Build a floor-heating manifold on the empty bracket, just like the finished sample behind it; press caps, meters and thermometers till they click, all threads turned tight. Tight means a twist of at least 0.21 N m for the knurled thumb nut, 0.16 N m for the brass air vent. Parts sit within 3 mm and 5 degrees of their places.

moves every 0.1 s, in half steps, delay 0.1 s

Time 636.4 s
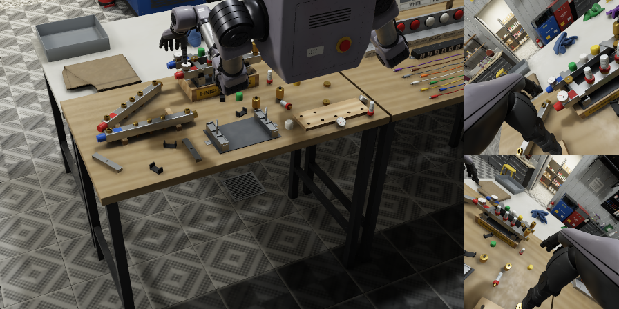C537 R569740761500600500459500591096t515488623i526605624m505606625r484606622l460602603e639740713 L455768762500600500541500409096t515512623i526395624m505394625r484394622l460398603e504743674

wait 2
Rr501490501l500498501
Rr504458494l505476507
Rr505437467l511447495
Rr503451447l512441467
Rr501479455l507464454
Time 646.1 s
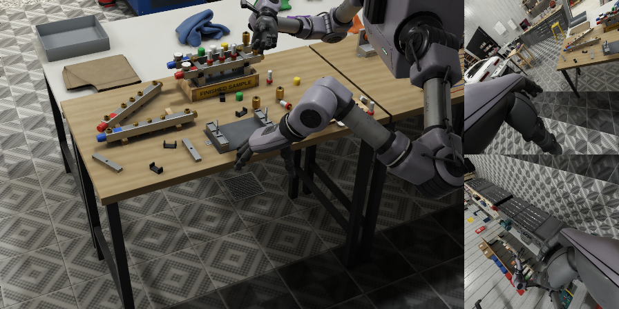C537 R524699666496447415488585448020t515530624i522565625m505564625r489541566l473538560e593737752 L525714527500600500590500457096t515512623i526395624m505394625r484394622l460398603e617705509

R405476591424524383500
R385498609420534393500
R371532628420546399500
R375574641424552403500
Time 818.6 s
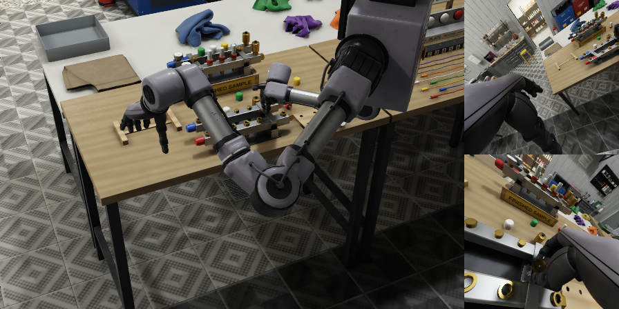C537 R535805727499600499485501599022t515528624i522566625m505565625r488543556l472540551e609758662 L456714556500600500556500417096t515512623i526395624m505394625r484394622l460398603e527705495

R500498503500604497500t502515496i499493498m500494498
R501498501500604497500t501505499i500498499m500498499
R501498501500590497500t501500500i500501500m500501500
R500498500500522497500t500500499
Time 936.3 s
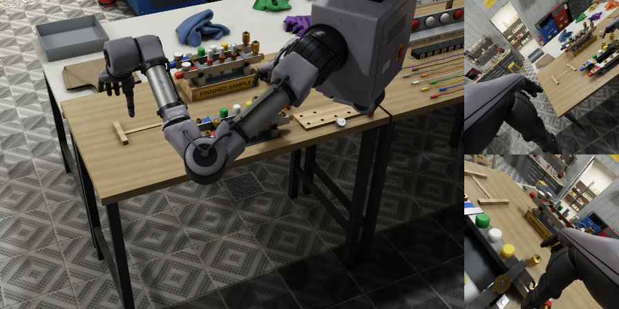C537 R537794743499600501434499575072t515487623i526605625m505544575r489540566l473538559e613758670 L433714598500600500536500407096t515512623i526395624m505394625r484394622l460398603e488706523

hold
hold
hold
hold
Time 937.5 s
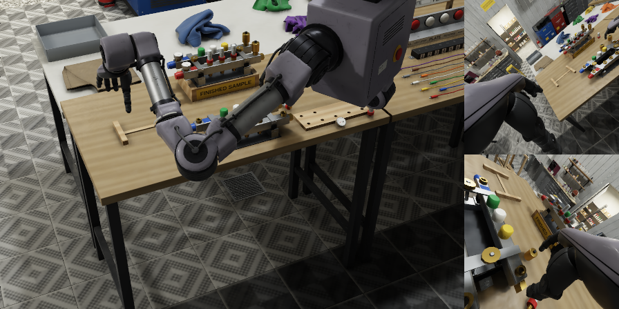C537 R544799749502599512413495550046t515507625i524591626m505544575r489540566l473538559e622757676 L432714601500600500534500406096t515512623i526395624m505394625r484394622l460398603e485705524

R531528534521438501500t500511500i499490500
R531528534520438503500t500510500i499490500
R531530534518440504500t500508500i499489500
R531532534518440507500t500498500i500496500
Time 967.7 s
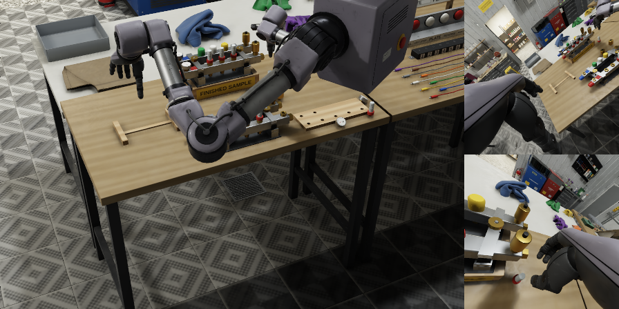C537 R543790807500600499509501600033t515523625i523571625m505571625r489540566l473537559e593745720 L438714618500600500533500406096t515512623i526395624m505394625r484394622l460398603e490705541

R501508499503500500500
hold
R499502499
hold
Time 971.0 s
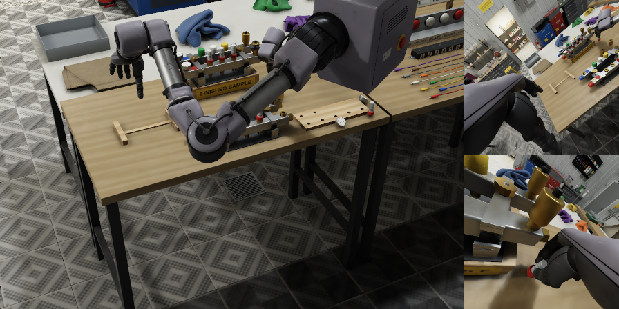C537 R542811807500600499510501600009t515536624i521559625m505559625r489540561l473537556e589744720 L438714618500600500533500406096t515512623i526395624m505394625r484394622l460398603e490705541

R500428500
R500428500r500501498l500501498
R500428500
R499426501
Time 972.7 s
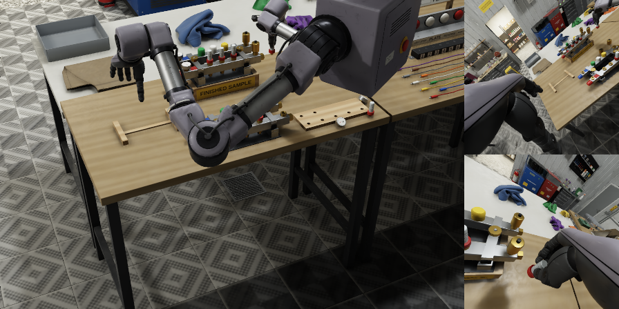C537 R544779801500600499510501600008t515536624i521559625m505559625r488543556l472540551e594744717 L439714613500600500533500406096t515512623i526395624m505394625r484394622l460398603e491705537

B458535500
B453538499
R500500500 B449542499
B448542500
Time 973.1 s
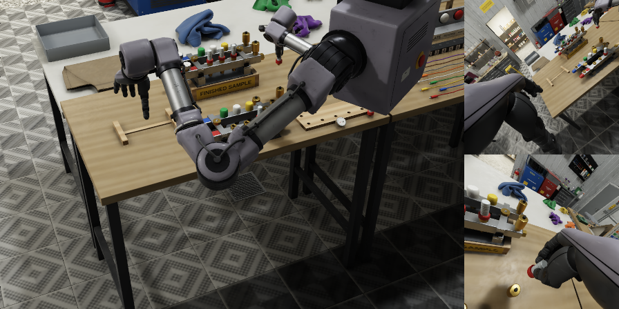C537 R550779778500600499510501600008t515536624i521559625m505559625r488543556l472540551e600744696 L445714590500600500533500406096t515512623i526395624m505394625r484394622l460398603e497705516

B448542500
B449541500
B454537499
B459533500
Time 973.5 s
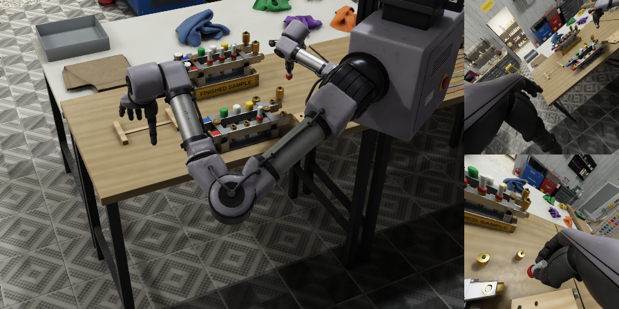C537 R558779751500600499510501600008t515536624i521559625m505559625r488543556l472540551e608744669 L453714563500600500533500406096t515512623i526395624m505394625r484394622l460398603e504705489

B467527500
B475520500
B484513500
B492506500
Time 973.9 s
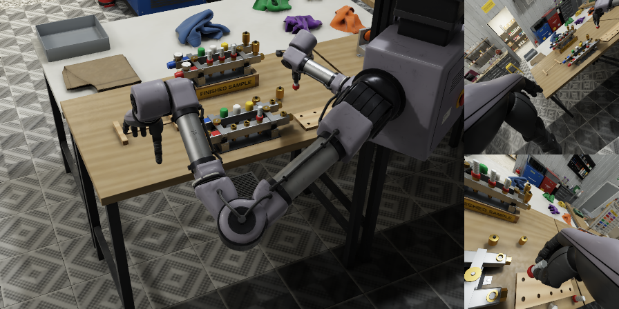C537 R562779735500600499510501600008t515536624i521559625m505559625r488543556l472540551e613744651 L457714547500600500533500406096t515512623i526395624m505394625r484394622l460398603e509705471

hold
hold
hold
hold
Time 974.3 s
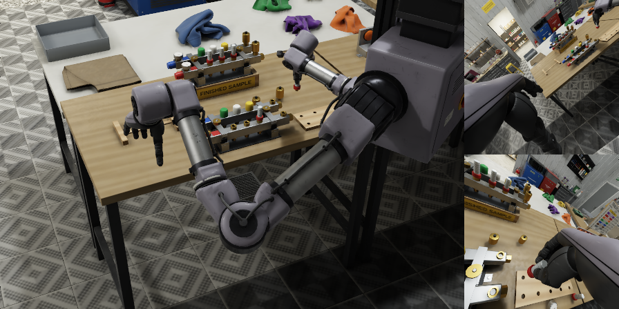C537 R563779734500600499510501600008t515536624i521559625m505559625r488543556l472540551e613744648 L458714546500600500533500406096t515512623i526395624m505394625r484394622l460398603e510705468

hold
hold
R493500496500496500500
R481498487500488500500
R459498474500472500500
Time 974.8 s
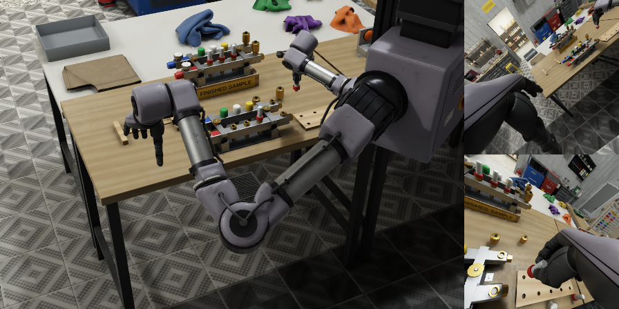C537 R562779733500600499508501600008t515536624i521559625m505559625r488543556l472540551e613744648 L458714546500600500533500406096t515512623i526395624m505394625r484394622l460398603e510705468

R439496462500460500500
R420496453500448500500
R415494450501444501500
R409494447501440501500
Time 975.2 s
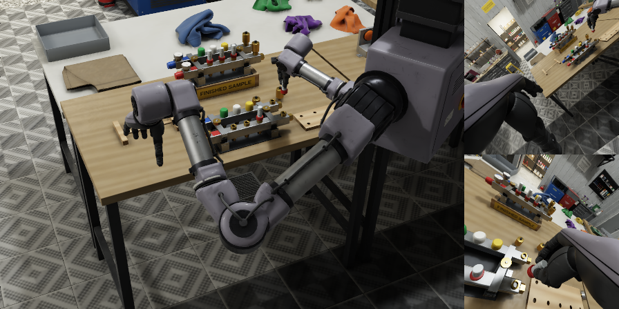C537 R548778725500600499476501597008t515536624i521559625m505559625r488543556l472540551e609745643 L458714546500600500533500406096t515512623i526395624m505394625r484394622l460398603e510705468

R410496446500442500500
R410500446499442501500
R418512450499444501500
R427532457500452503500
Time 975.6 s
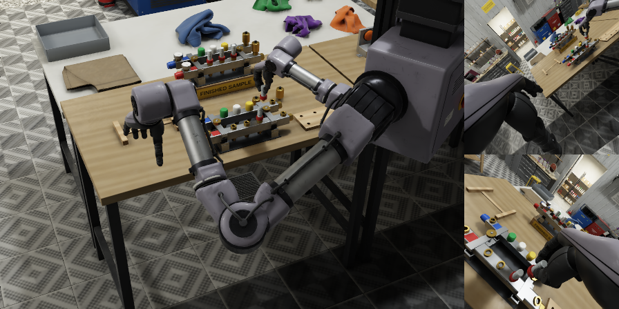C537 R529778714500600500438500579008t515536624i521559625m505559625r488543556l472540551e601744638 L458714546500600500533500406096t515512623i526395624m505394625r484394622l460398603e510705468

R440554464500462503500
R459566474500472500500
R476562485500482500500
R489546494
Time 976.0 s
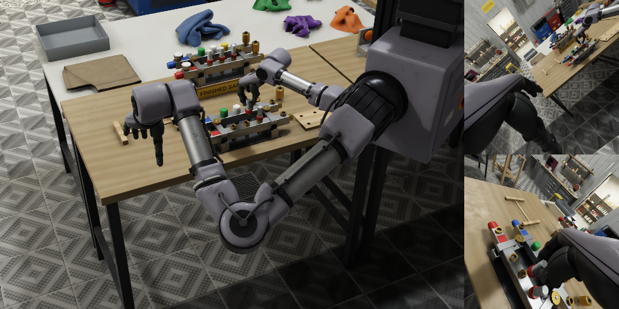C537 R518787707500600500421500561008t515536624i521559625m505559625r488543556l472540551e596741637 L458714546500600500533500406096t515512623i526395624m505394625r484394622l460398603e510705468

R496526499500498503500
R499510499
R501504499500500500500
hold
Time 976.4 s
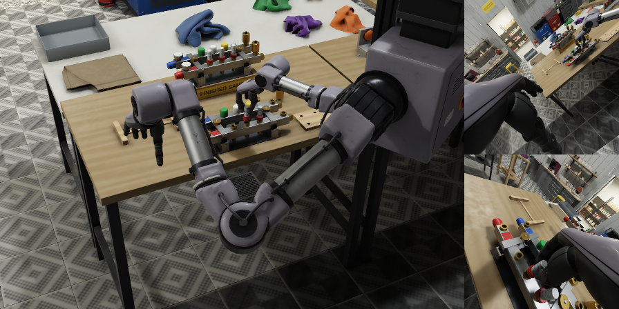C537 R517794706499600500419499558008t515536624i521559625m505559625r488543556l472540551e595741637 L458714546500600500533500406096t515512623i526395624m505394625r484394622l460398603e510705468

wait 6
R501500501
R501502501501500504500
R503504500
R503506500
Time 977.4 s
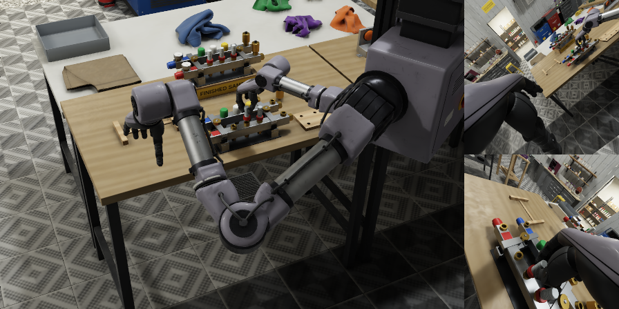C537 R517794706498600501419498558008t515536624i521559625m505559625r488543556l472540551e595741636 L458714546500600500533500406096t515512623i526395624m505394625r484394622l460398603e510705468

R500506500
R500508500
R500512500
R500512500
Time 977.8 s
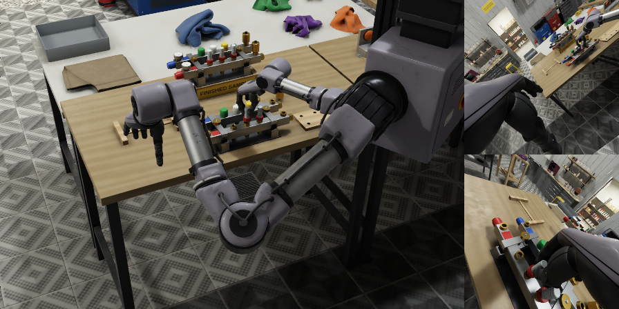C537 R517796706498600501419498558008t515536624i521559625m505559625r488543556l472540551e596742636 L458714546500600500533500406096t515512623i526395624m505394625r484394622l460398603e510705468

R500510500
R500512500
R500512500
R500500500
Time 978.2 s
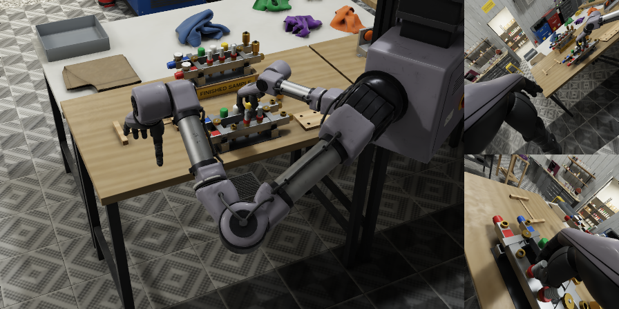C537 R517798706498600501419497558008t515536624i521559625m505559625r488543556l472540551e596741637 L458714546500600500533500406096t515512623i526395624m505394625r484394622l460398603e510705468

hold
hold
hold
hold
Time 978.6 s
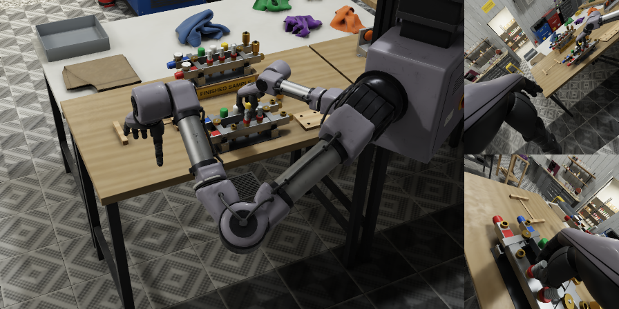C537 R517798706498600501419498558008t515535624i521559625m505559625r488543556l472540551e596741637 L458714546500600500533500406096t515512623i526395624m505394625r484394622l460398603e510705468

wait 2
Rt504529486i499483493m500486493l500500501
R500504500t505535482i498480491m500483491
R501506499t505535482m500482491
R503510497
R504516496i498480491l500500499
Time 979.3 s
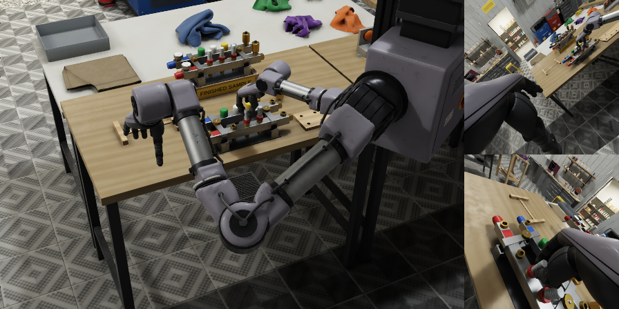C537 R517798706498600501419498558007t515536623i521558625m505559625r488543556l472540551e596741637 L458714546500600500533500406096t515512623i526395624m505394625r484394622l460398603e510705468

R506520494
R507522493
R508526491
R510530493
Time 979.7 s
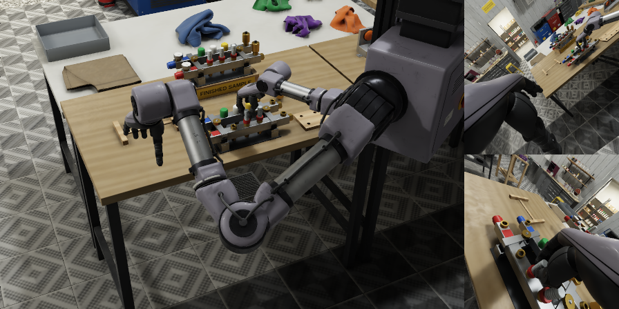C537 R517798706497600502419497558007t515536623i521558625m505559625r488543556l472540551e596742636 L458714546500600500533500406096t515512623i526395624m505394625r484394622l460398603e510705468

R510534493
R501502499500500500500
hold
hold
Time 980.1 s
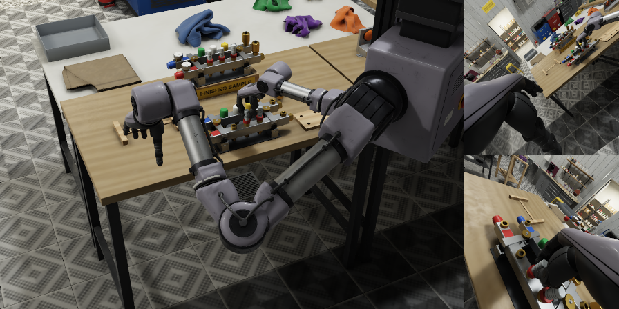C537 R517798706497600502419496558007t515536623i521558625m505559625r488543556l472540551e596742636 L458714546500600500533500406096t515512623i526395624m505394625r484394622l460398603e510705468

hold
hold
hold
R501498499
R501496499
R500496500
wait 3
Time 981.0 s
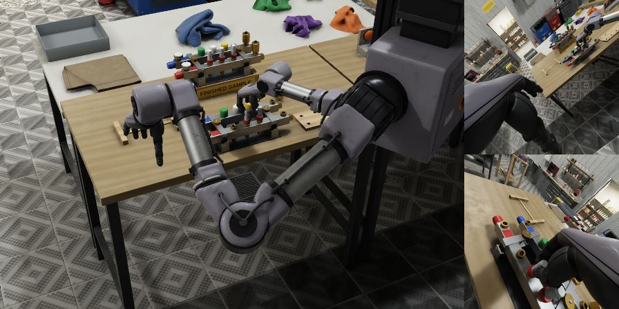C537 R517798706496600502419496558007t515536623i521558625m505559625r488543556l472540551e596742636 L458714546500600500533500406096t515512623i526395624m505394625r484394622l460398603e510705468

Rt505535481m500481489
hold
hold
R500494500
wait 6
R500500500
hold
hold
hold
Rt503522491i499488495m500488494
R500498500t500504499i500498499m500498499
R500496500t500499500i500501500m500501500
hold
Ri500500499m500500499
Rt500500499m500501500
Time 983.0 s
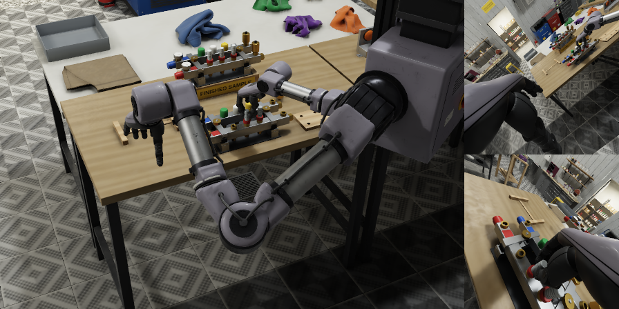C537 R517798706497600502419496558012t515534624i522561625m505561625r488543556l472540551e596742636 L458714546500600500533500406096t515512623i526395624m505394625r484394622l460398603e510705468

Rt500496500i500503500m500504500
Rt500491500i501508500m500508500r500499504l500499504
Rt500492501m500506500r500499505
Rt500496501i500504500m500503500r500499505l500499505
Rr500499505l500499505
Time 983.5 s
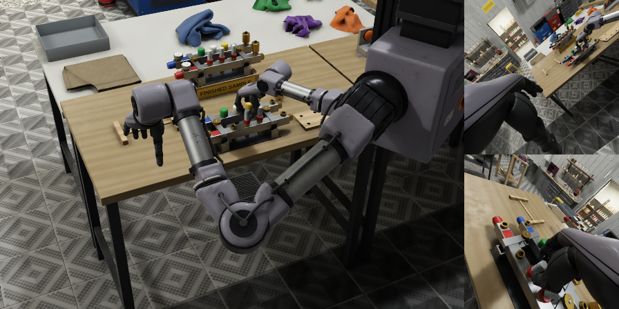C537 R517797706497600502419496558027t515526624i522568625m505568625r488542560l473539554e596742636 L458714546500600500533500406096t515512623i526395624m505394625r484394622l460398603e510705468

Rr500499505
Rl500499503
hold
R500498500
R500494500
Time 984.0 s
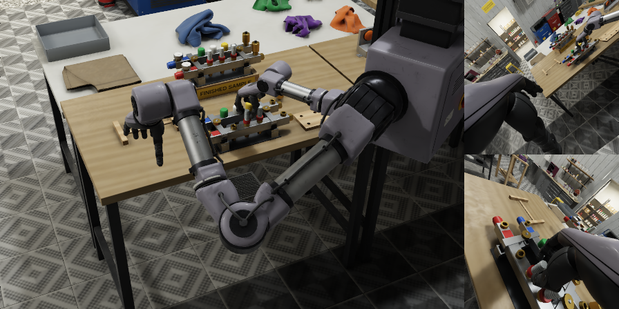C537 R517797706497600502419496558027t515526624i522568625m505568625r489540565l473538559e596742636 L458714546500600500533500406096t515512623i526395624m505394625r484394622l460398603e510705468

R500486500
R503472500
R511460503499504499500t500497500i500503500m500503500
R528454511499510499500
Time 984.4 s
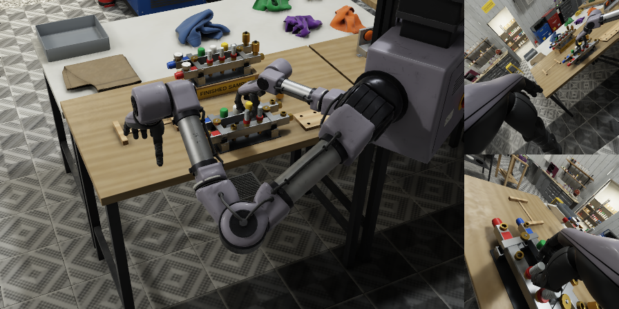C537 R517794706496600502419496558027t515526624i522568625m505568625r489540566l473537559e597743636 L458714546500600500533500406096t515512623i526395624m505394625r484394622l460398603e510705468

R550458518500516500500t500497500
R577476525500522500500
R592492529499528499500
R601502534499532499500
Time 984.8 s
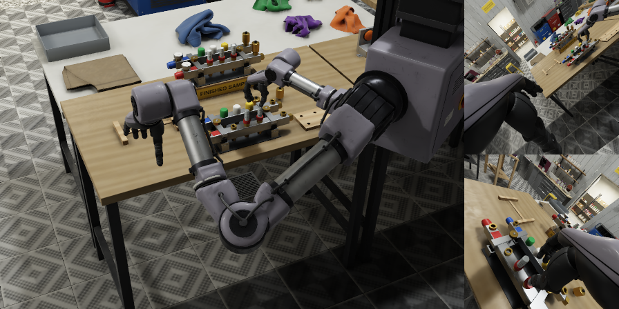C537 R527786709497600502426496567033t515523624i523571625m505571625r489540566l473537559e604746635 L458714546500600500533500406096t515512623i526395624m505394625r484394622l460398603e510705468

R602508536499532499500
R604514534499532499500
R601518534499530499500
R601518534499532499500
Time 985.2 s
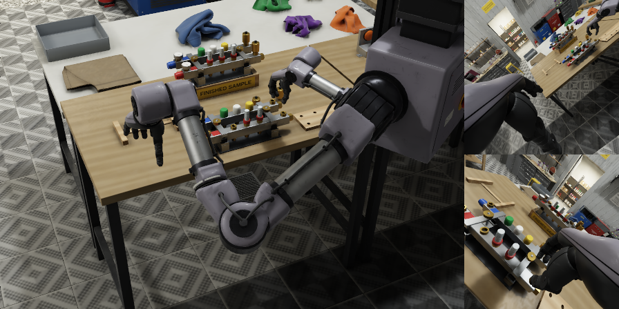C537 R546787716498600502441497581034t515523624i523571625m505571625r489540566l473537559e619751638 L458714546500600500533500406096t515512623i526395624m505394625r484394622l460398603e510705468

R602518536499532499500
R599518533501532499500
R599518533501530499500
R602520533499532499500
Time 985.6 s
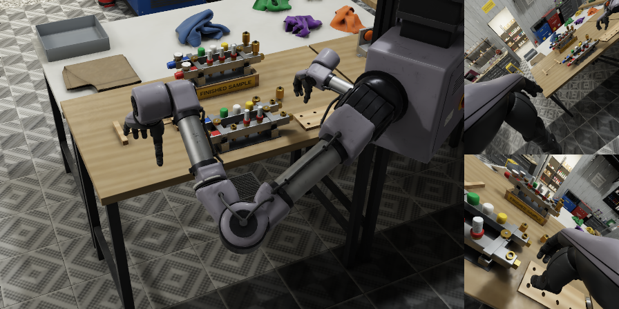C537 R570791724499600502464498593034t515523624i523571625m505571625r489540566l473537559e636752641 L458714546500600500533500406096t515512623i526395624m505394625r484394622l460398603e510705468

R604518537499532499500
R599518536500532500500
R602518533500532500500
R602520533499532499500
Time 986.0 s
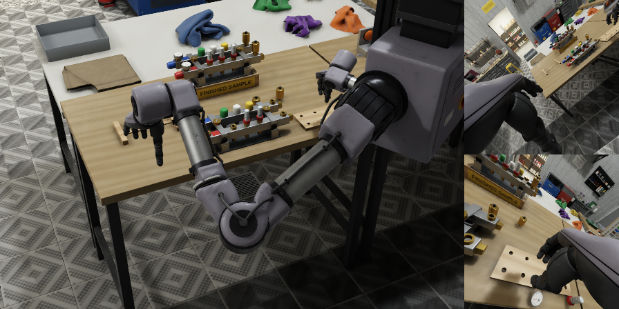C537 R592795731499600501486499599034t515523624i523571625m505571625r489540566l473537559e651749645 L458714546500600500533500406096t515512623i526395624m505394625r484394622l460398603e510705468

R601518534499532499500
R602518536499532499500
R604518534499532499500
R599518533500530500500
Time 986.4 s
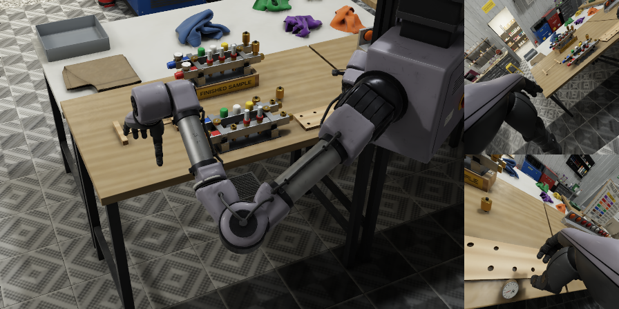C537 R611799738499600501507500600034t515523624i523571625m505571625r489540566l473537559e664743650 L458714546500600500533500406096t515512623i526395624m505394625r484394622l460398603e510705468

R595520532500530500500
R581522526500524500500
R560522519500518500500
R534516511501512499500
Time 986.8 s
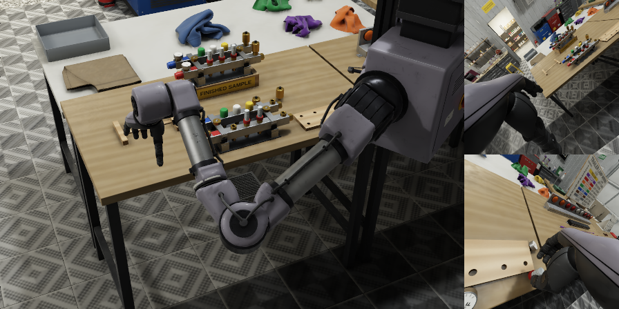C537 R633803745499600500530500595034t515523624i523571625m505571625r489540566l473537559e671737654 L458714546500600500533500406096t515512623i526395624m505394625r484394622l460398603e510705468

R513510504
hold
hold
hold
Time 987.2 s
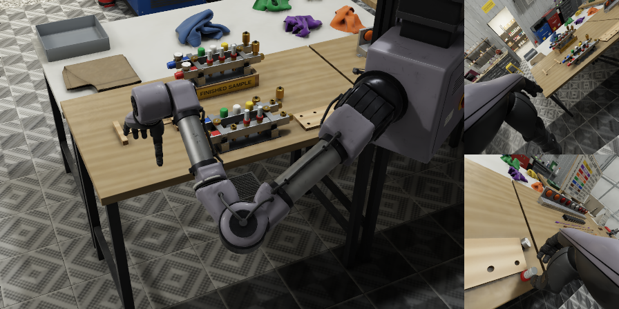C537 R638806746499600500535500594034t515523624i523571625m505571625r489540566l473537559e670737654 L458714546500600500533500406096t515512623i526395624m505394625r484394622l460398603e510705468

hold
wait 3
R500506500
R501514501497500500500t500503500m500498500
R500526500t500504500i500496500m500496500
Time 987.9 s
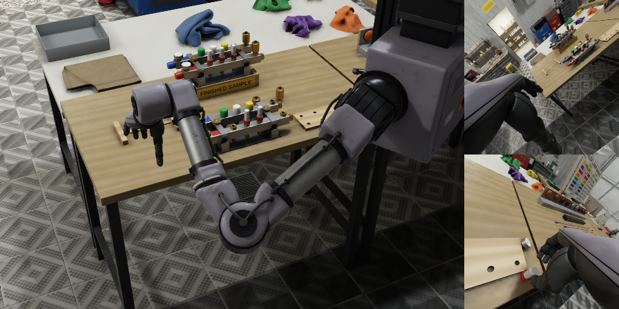C537 R638806747500600501535500594034t515523624i523571625m505571625r489540566l473537559e670738654 L458714546500600500533500406096t515512623i526395624m505394625r484394622l460398603e510705468

R500536500
R501538499t500501500i500501501m500499500
R501532499t500506499i500499500m500497499l500500499
R500518500t500501500i500499500m500498500l500500501
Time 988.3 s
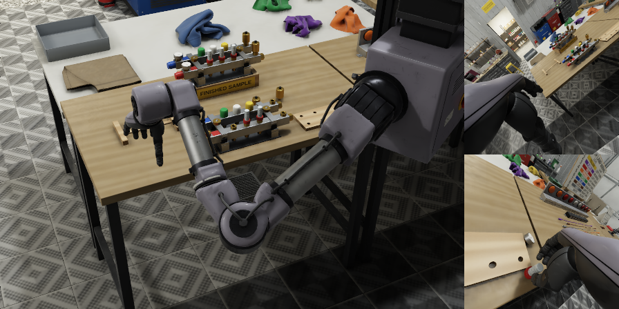C537 R638813746500600499535501594027t515526624i522569625m505567625r489540566l473537559e665740653 L458714546500600500533500406096t515512623i526395624m505394625r484394622l460398603e510705468

R500510500t500504500i500495500m500495500l500500501
R501504501t500503500i500495500m500496500
Rt500504500i500495500m500495500
Rt500504500i499495500m500495500l500500499
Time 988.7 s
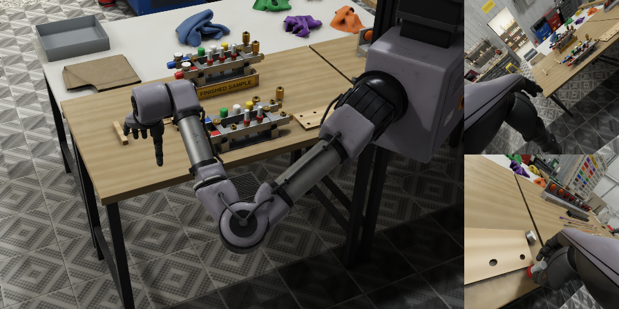C537 R638816747500600499535501594019t515530624i522565625m505563625r489540566l473537560e663741653 L458714546500600500533500406096t515512623i526395624m505394625r484394622l460398603e510705468

Rt500504500i500495500m500495500
Rt500504500i499495500m500495500
Rt500499500i499494500m500501500
Rt501508497i500496498m500497498
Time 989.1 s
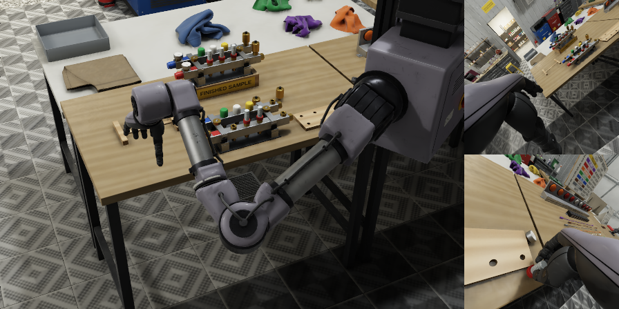C537 R638816747500600499535501594012t515533625i522560626m505558626r489540566l473537559e663741653 L458714546500600500533500406096t515512623i526395624m505394625r484394622l460398603e510705468

Rt502517494i500494497m500493496r500500497l500500498
Rt502516495i500496497m500494497
R500498500t501514496i500494498r500500497l500500497
R500494500i499492497m500493497r500500497
